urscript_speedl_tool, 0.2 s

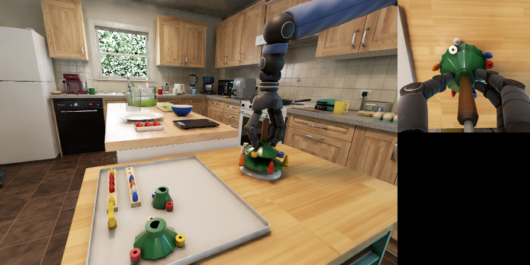R 240 197 637, 3 100 0, 93 -2 38, 49, tips 0 -36 176, 15 35 178, -15 36 178. Base. Camera 318, 1 26 97, 100 -3 0

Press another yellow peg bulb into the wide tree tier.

speedl(in_tool([0.001, 0.001, -0.001, 0.00, 0.00, 0.00]), a=5)
rq_move(173)
set_thumb([0.000, 0.000, 0.000])
set_index([0.000, 0.000, 0.000])
set_middle([0.000, -0.008, 0.000])
set_base([0.000, 0.000, 0.00])
